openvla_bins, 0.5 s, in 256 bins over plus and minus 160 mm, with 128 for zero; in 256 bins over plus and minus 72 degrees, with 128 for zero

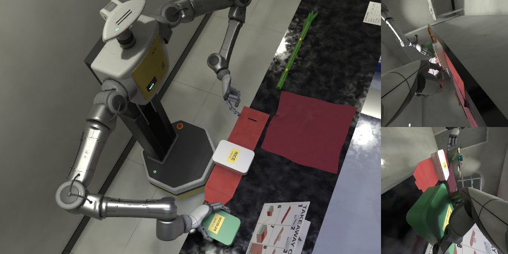R 104 375 1324, 69 56 46, 48 -83 29, 104, tips 9 -12 130, 26 113 133, 7 105 136, -11 109 132. L 255 -121 1597, 88 47 -5, 45 -82 36, 0, tips 27 -85 102, 31 -119 131, 5 -44 70, -11 -40 64. Base. Camera 1451, -17 -44 -88

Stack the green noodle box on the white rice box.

149 40 152 128 128 128 224 128 128 128 128 128 128 128 128 128 128 128 128 128 128 128 128 128 128 0 128 128 128 128 128 128 128 128 128 128 128 128 128 128 128
